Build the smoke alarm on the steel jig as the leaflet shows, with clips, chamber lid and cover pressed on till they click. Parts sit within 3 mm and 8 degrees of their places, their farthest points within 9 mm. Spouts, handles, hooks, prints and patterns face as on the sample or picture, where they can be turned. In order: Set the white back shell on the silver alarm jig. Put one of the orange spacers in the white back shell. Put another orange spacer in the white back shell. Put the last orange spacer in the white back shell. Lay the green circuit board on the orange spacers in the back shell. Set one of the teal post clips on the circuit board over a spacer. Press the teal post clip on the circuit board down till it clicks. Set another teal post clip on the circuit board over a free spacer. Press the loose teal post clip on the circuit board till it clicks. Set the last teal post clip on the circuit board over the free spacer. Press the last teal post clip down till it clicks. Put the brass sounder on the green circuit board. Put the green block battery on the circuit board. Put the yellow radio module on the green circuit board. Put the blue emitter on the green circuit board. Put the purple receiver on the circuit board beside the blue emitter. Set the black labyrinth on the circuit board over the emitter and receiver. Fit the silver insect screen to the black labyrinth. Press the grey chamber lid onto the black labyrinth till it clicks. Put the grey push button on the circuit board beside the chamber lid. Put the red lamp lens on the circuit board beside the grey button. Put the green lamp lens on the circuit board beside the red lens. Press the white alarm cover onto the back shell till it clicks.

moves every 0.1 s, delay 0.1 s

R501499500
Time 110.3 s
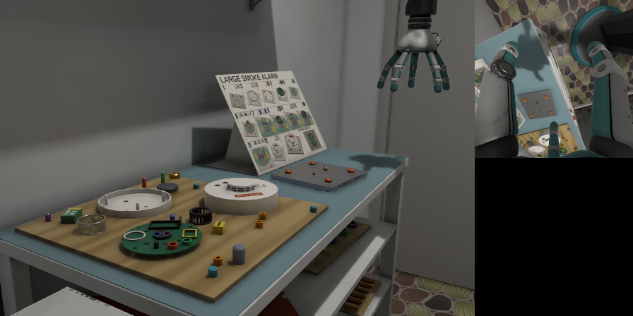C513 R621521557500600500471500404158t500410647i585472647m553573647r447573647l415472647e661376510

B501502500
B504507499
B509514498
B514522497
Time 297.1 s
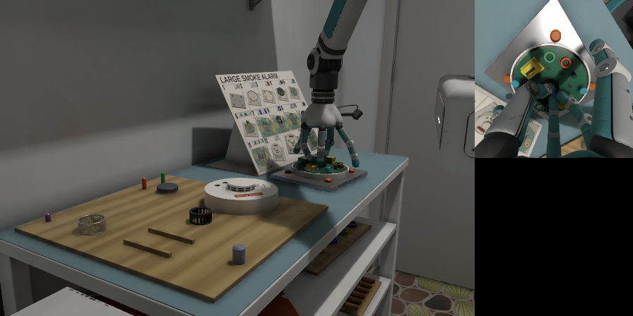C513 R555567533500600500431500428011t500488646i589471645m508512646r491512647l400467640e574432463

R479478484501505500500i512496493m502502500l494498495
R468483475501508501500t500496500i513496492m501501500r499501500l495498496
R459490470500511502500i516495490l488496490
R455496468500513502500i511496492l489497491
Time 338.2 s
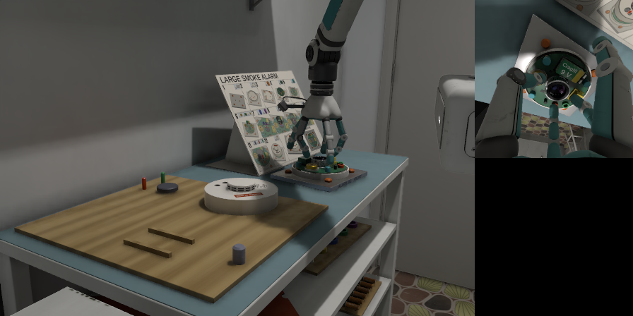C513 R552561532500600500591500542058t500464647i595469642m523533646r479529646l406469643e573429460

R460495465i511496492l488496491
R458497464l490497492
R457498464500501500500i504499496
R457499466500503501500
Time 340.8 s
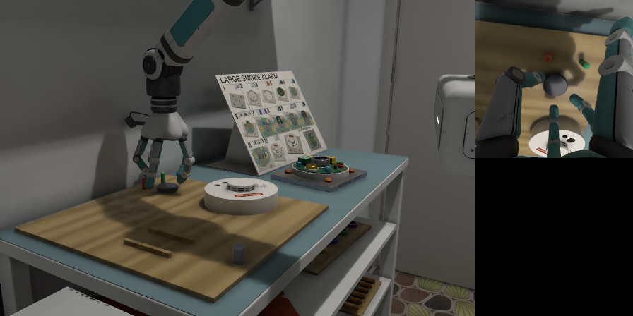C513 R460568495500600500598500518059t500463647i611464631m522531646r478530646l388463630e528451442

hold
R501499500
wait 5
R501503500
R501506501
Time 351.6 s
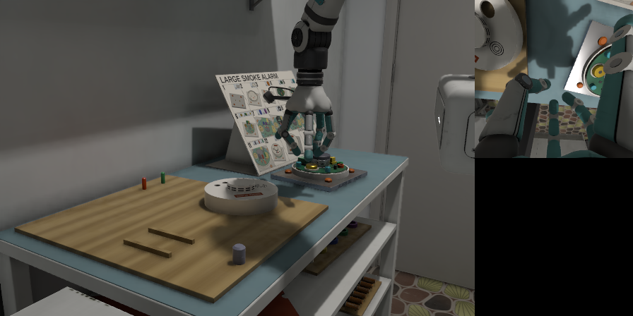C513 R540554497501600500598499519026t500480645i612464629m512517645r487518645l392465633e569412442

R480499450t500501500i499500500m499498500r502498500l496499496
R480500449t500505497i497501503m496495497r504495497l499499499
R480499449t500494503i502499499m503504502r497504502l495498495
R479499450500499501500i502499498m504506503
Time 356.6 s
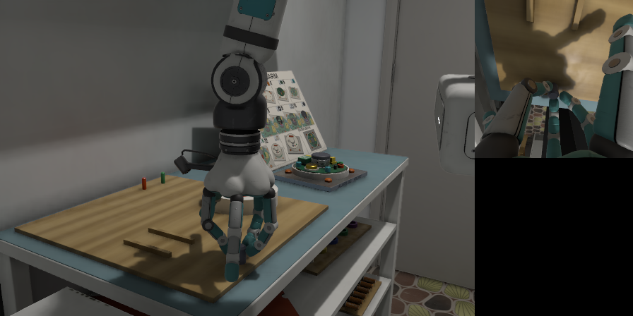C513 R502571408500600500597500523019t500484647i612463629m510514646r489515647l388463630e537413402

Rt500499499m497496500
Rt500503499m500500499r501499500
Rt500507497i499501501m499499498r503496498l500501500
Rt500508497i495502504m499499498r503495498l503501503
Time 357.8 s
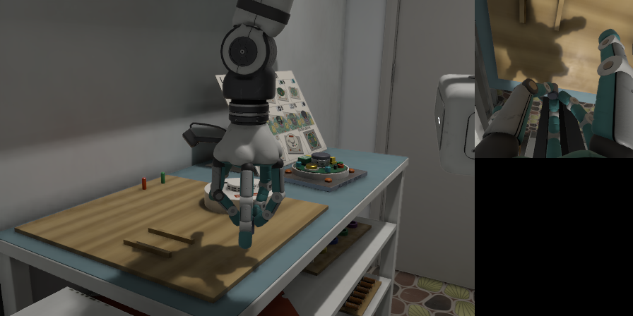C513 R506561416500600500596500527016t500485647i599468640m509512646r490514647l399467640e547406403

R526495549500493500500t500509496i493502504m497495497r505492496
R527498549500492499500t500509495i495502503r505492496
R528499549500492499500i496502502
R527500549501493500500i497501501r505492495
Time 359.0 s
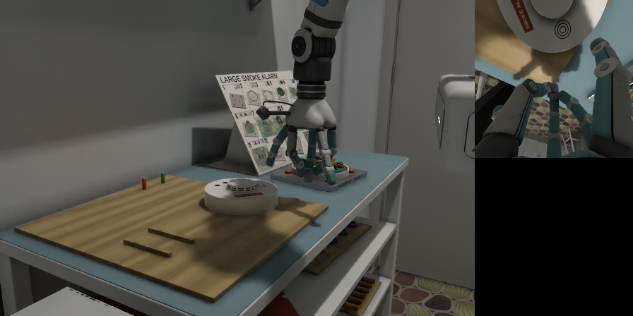C513 R539559479500600499582501558015t500486647i590471645m509512646r490514647l400467640e566408434

R526499549501493499500
R526499548501493499500
R527499548501492500500
R527500548501492500500
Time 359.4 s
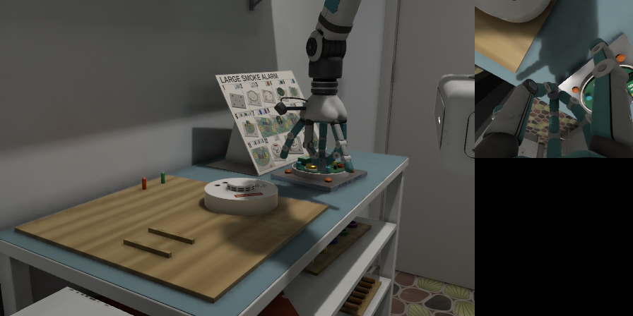C513 R550559501500600499575501566015t500486647i589471645m509512646r490514647l400467640e572413444

R526501547501493500500r504491495
R523502542501494500500
R519503535500495500500
R514504525500496499500
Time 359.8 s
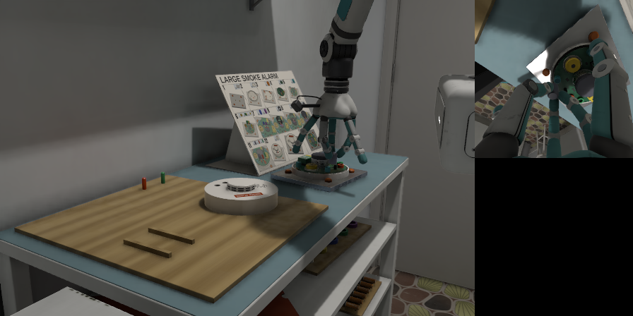C513 R561560520500600499567501574015t500486647i589471645m509512646r490514647l400467640e577420454

R509505515
R504504507501499500500
hold
R501499499
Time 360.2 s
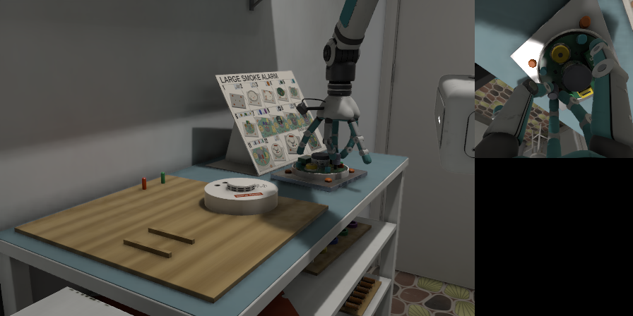C513 R564562527500600499565501576015t500486647i589471645m509512646r490514647l400467640e579425459

hold
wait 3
R499498498
R499498497
hold
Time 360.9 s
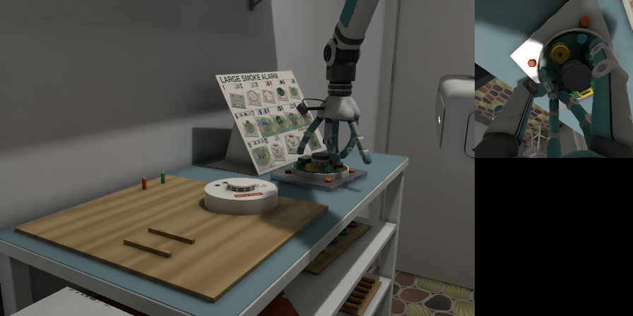C513 R564562527500600499565500576015t500486647i589471645m509512646r490514647l400467640e579425459

hold
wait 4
R500500499
R500501499
R500502499501500500500
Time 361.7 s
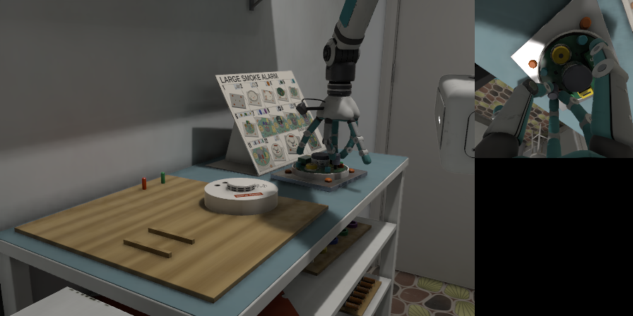C513 R564562526500600499565500576015t500486647i589471645m509512646r490514647l400467640e579425458

R500503499
R500504498
R500505499
R500505499
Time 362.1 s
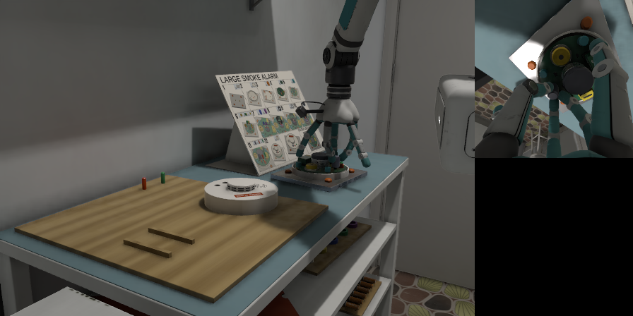C513 R563564526500600500565500576015t500486647i589471645m509512646r490514647l400467640e579426459

R501503499
R501501499t500508496r504490494
hold
hold
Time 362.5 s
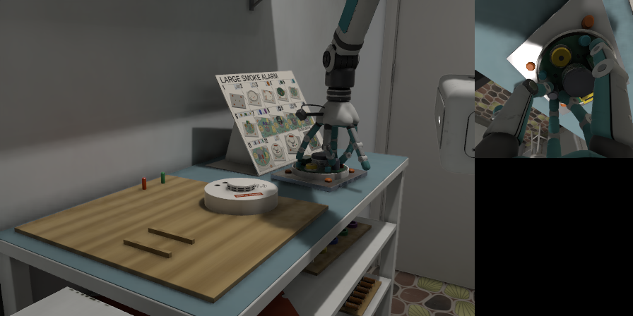C513 R564565526500600500565500576015t500486647i589471645m509512646r490514646l400467640e578427460

Rt500506497m497497498r503493496
Rt500502499m499499499r501498499
Rt500499500m501500500r500501500
Rm501501500
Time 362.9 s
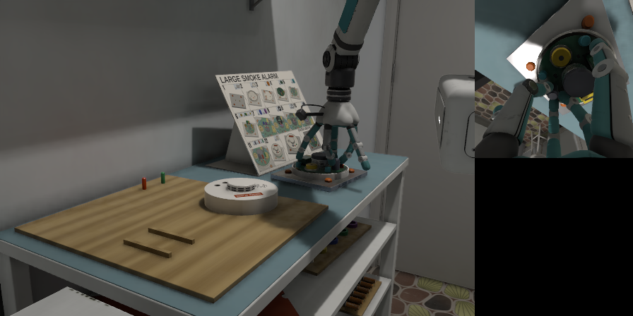C513 R564565526500600500565500576016t500485647i589471645m509512646r489514646l400467640e578427460

Rt500499500r500501500
Rm501501500r499501500
Rt500497500m502503500r498502500
Rt500495499m502504500r497503500
Ri503499499m502503500l498499499
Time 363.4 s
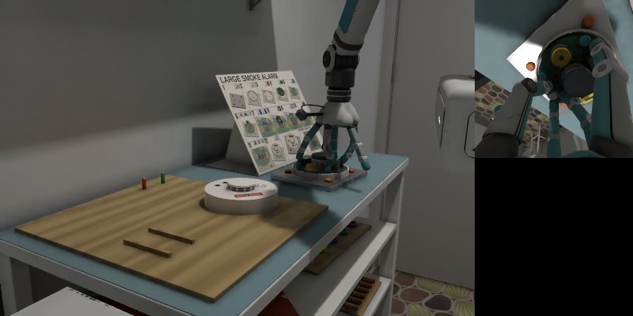C513 R564566526500600500565500576020t500483647i589471645m510514646r489516647l400467640e578427460

Ri513496492r499501500l494498495
R500498499i513496492r500499500l495498496
R500493499i513496492l490497491
R499486498t500501500i515495489r501499500l489496490
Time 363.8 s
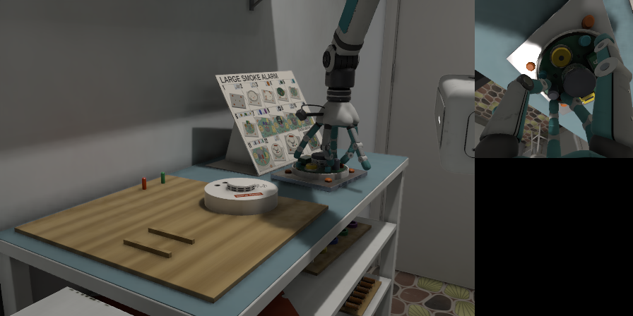C513 R564565526500600500565500576027t500479646i598468641m512517646r487518647l399467639e578427460

R490479496500498500500t500504500m498498500r503497500l490497491
R478475494500496500500t500503499i506498495m499498499r502498499l493498494
R463480491500492501500t500500501i503499497m500500501r501499500l494498495
R451489488500488501500t500499500
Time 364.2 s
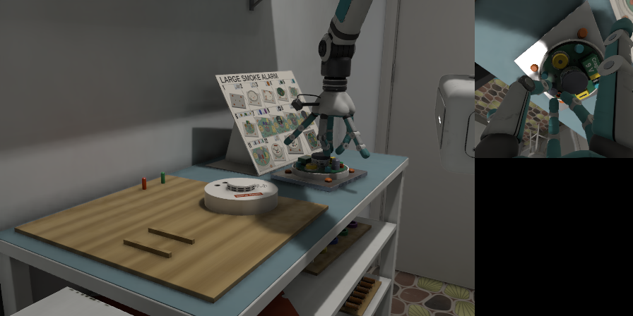C513 R559558525500600500563500578022t500481646i611464631m511516646r489516647l392465633e577422456

R446496487500487501500t500503499i501500499m499499499r501498499l498499498
R445498487501487501500t500501500i501500499m499499500r500499500l498500498
R446499487501487501500t500501500
R446499487501487501500t500503499i498501502m498497499r502498499l500500499
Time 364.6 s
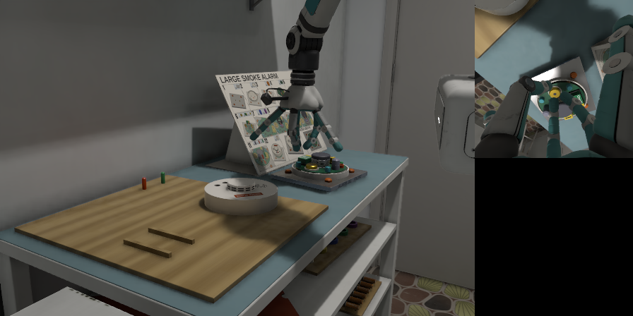C513 R536555520499600501548500588020t500483646i612463630m511515646r489515646l389464631e567422452

R446499487501487501500t500500501i501500500m500499500r500500501l498499498
R446498487501487501500t500501500m499499500r501499500
R446499487500487501500t500503498i498501502m498497498r502497498l498499498
R446499487500487502500t500499500i500500499m500500501r500500501l497499497
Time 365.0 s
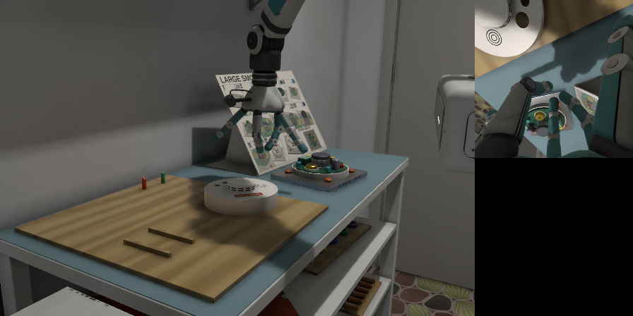C513 R513555515498600502530499595019t500483646i613463629m510514646r490514646l390464632e556425449

R447499487501487501500r500501501
R446499488501487501500i503499497
R446499487501486501500t500499501i502499498l497499497
R446499487501486501500
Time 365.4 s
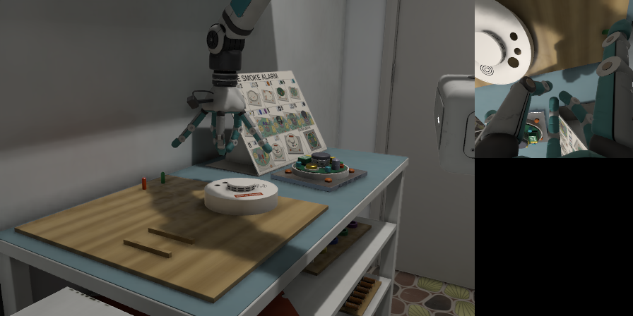C513 R489555510497600502511498599019t500483646i609465632m510514647r490514647l390464632e545432447

R446499487501487501500i504499496l497499497
R447501488501487501500
R448505488501487502500
R450509488501488502500
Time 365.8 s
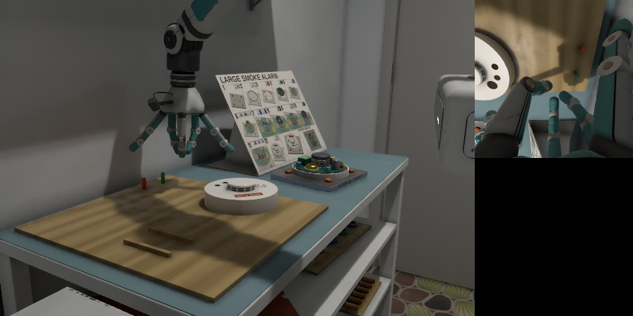C513 R465555504496600503490497599019t500482647i610464632m510514647r490514647l389464631e534442444

R460514491501489501500
R472518493501491501500
R485517496501495501500
R494512498
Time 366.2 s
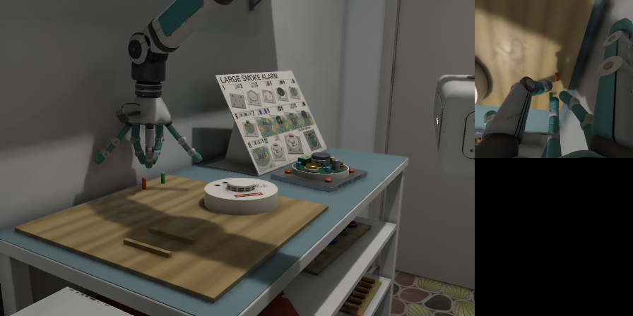C513 R447561500495600503474496597019t500482647i610465632m510514647r490514647l389464631e525457442

R500505500
hold
hold
R501499500500499500500
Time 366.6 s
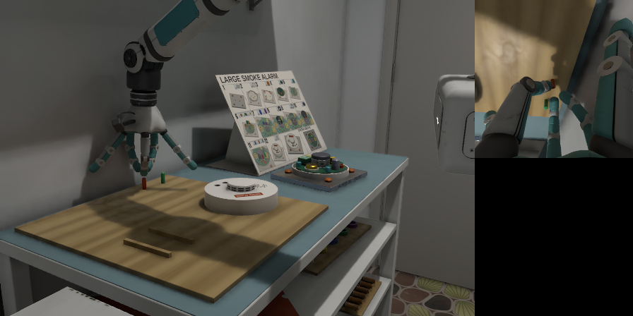C513 R446565499494600503473495596019t500482647i610465632m510514647r490514647l389464631e524460442

hold
hold
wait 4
R502499501
hold
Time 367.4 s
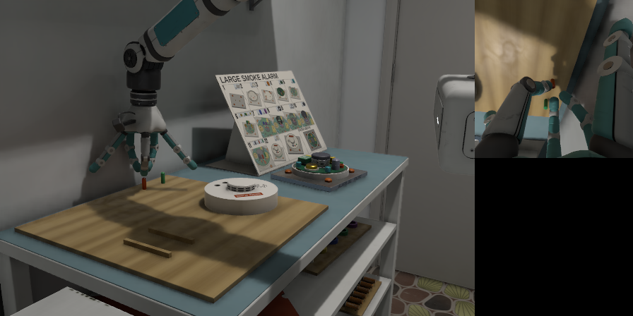C513 R446565500494600503472495596019t500482647i610465632m510514647r490514647l389464631e524460442

hold
hold
R501503499
R501506499
R501509500
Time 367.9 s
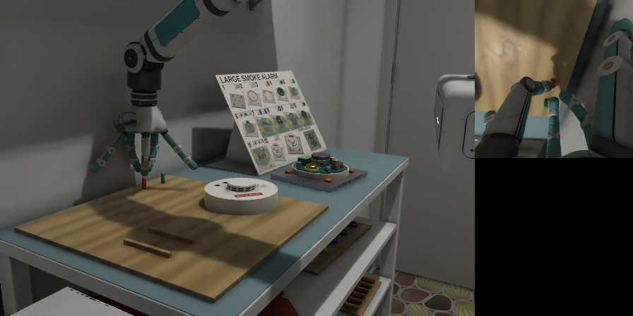C513 R446565500494600503472495596019t500482647i610465632m510514647r490514647l389464631e524461442

R501510500
R502509500
R501506500
R501503499
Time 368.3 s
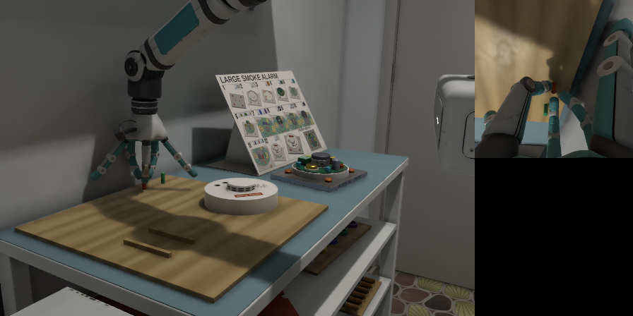C513 R446570500495600503472495596019t500482647i610465632m510514647r490514647l389464631e524464443

hold
hold
Rt500502500i503499497m498498500r501498500
Rt500505500m496495500r503495500
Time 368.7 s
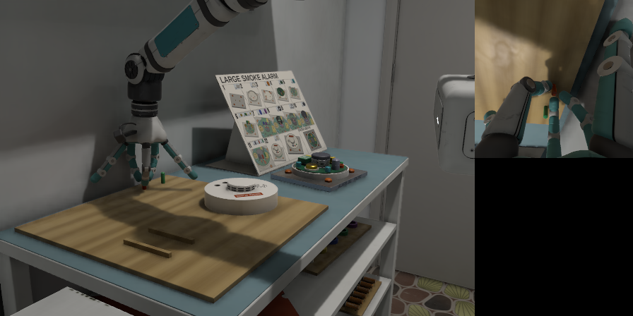C513 R446571500494600503472495596019t500482647i610465632m510514647r490514647l389464631e524464443

Rt500505500
Rt500505500m496495500r503495500
Rt500505500m496495499r504495499
Rt500505500m496494500r504495499
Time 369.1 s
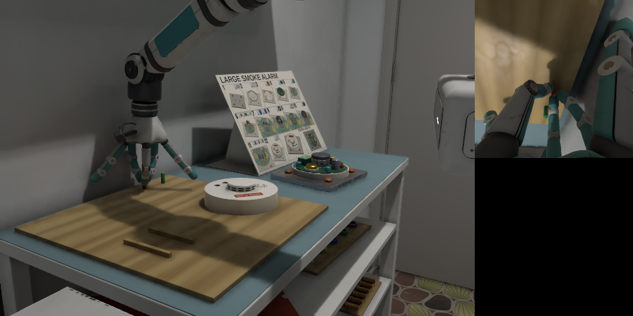C513 R446571500494600503472495596009t500488647i611464631m507510648r493510647l389464631e524464443

Rt500500499i502499498m499498499r504495501
Rt500506496i501499499m496494496r504495497l499500499
Rt500512492i498500501m493490492r506492493l502501502
Rt500517490i495501504m491488491r508490490l505502505
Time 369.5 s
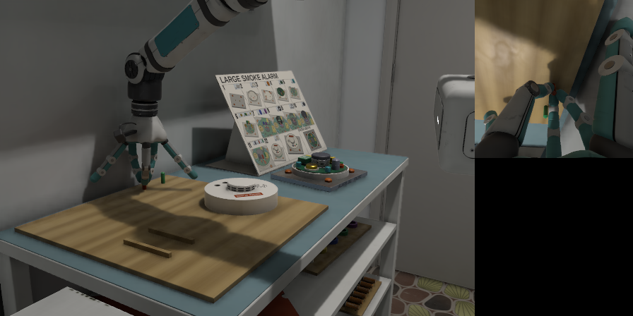C513 R446571500494600503472495596005t500488647i611464631m506508648r494507649l389464631e524464443

R501498500i493502506m491489492l507502506
R501493500t500515491i494502505m492489492l507502506
R502485500i494502505l506502505
R506473501500501500500i494502504
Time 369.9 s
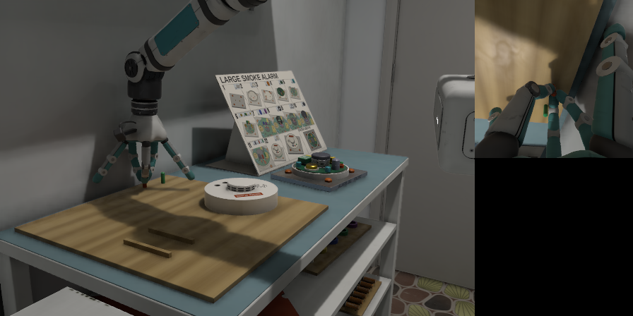C513 R446569500494600503472495596004t500489647i604466637m505508647r494508647l396466637e524464443

R513463503
R527462506500501500500
R541468509499502500500i496502503r508489492l501500501
R550479512i495502503
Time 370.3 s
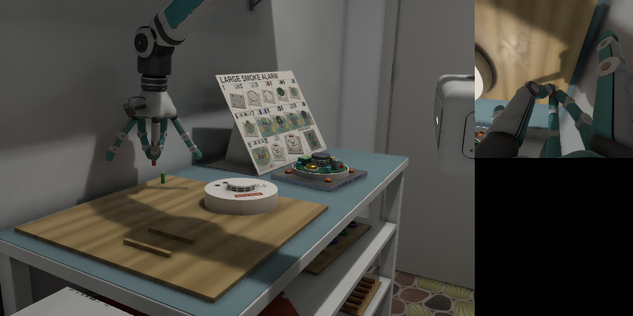C513 R454555502494600504473495596004t500489647i599468640m506508647r494508647l400467640e528450442

R554488513500502499500
R555495513500502499500
R555498513500502499500i498501501
R556500513499502499500i497501501
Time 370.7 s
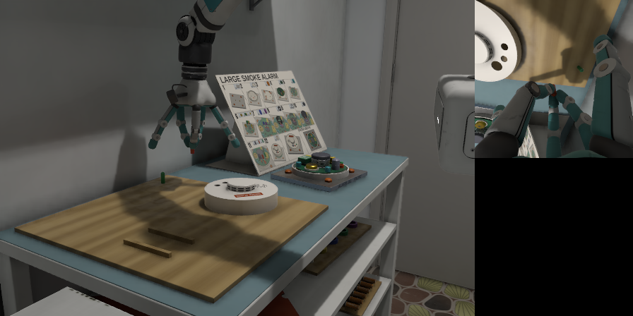C513 R477551508495600503476496597004t500489647i594470643m505508647r494508647l401468640e539435444

R556499513499502499500
R555499513500502499500
R555499513500502499500i497501501m493488492
R555499513500502499500
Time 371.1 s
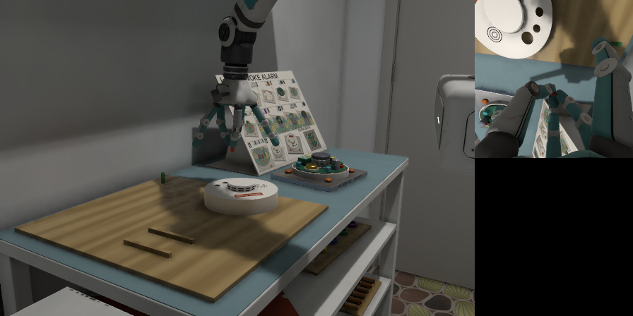C513 R500551514496600503479496598004t500489647i591471644m505508647r494508647l401468640e550427447

R555499513500502500500
R555499513500502500500
R555499513500502499500
R555498513500502499500
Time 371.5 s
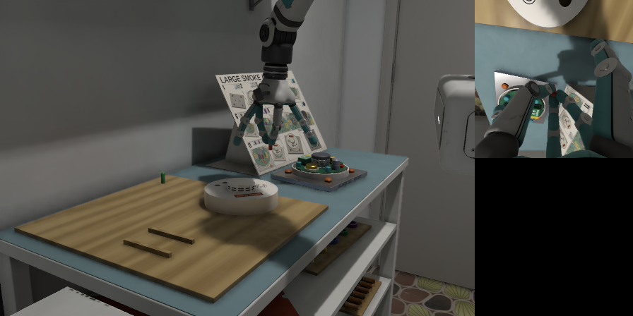C513 R524551520495600503482496598004t500489647i589471645m506508647r494508647l401467640e562422449

R555499512500502499500
R556500512500502499500
R555501512500502499500
R554505512500502499500
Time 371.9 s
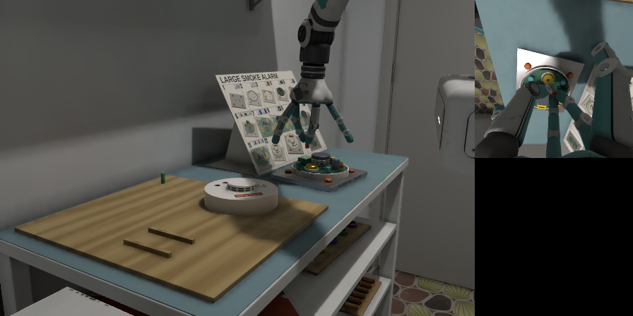C513 R548551526496600502485497599004t500489647i589471645m506508647r494508647l401467640e572420452

R550510512500502499500
R539518509
R525522505500501499500
R512520501
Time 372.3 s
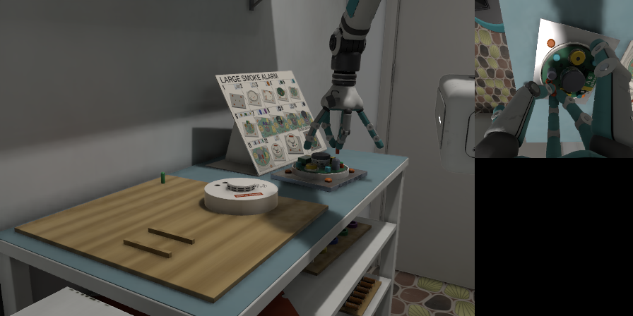C513 R567557531497600502487498599004t500489647i589471645m506508647r494508647l400467640e581422457

R504513500
hold
R500501498
hold
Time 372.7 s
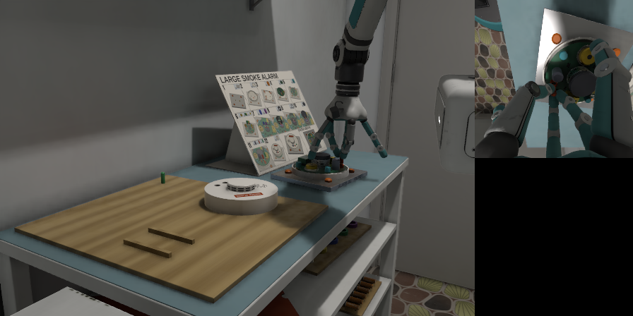C513 R569562531498600502487498599004t500489647i589471645m506508647r494508647l400467640e582426460

R500499499
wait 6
R500499498t500514492m494487492r507489492
hold
hold
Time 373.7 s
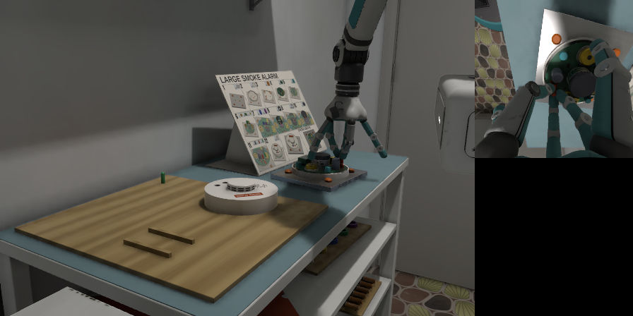C513 R569562531498600502487498599004t500489647i589471645m506508647r494507647l400467640e582426460

hold
R499500499499500501500
R499501499
R500502499499500500500
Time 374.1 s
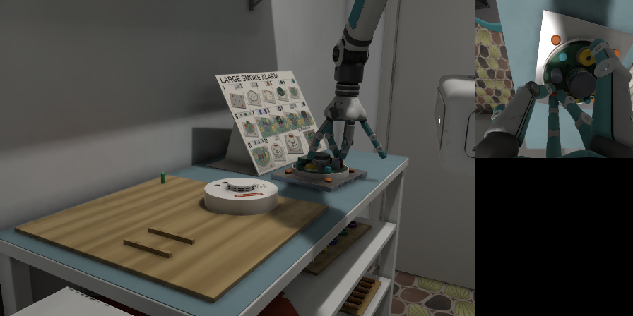C513 R568563531497600501487498599004t500489647i589471645m506507647r494507647l400467640e582426460

R500502499
R500504499
R500505499
R500505499
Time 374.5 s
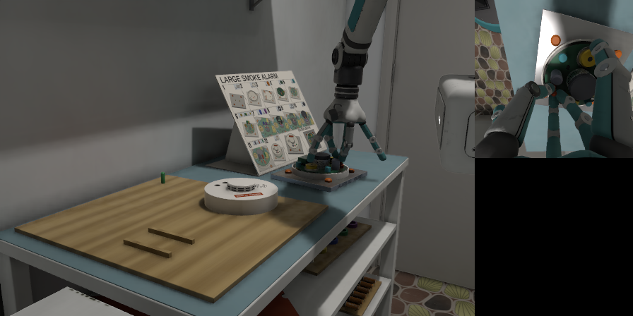C513 R568564531497600501487499599004t500489647i589471645m506507647r494507647l400467640e582428461

R500505499
hold
hold
R502502498t500516490m493487491r507488492
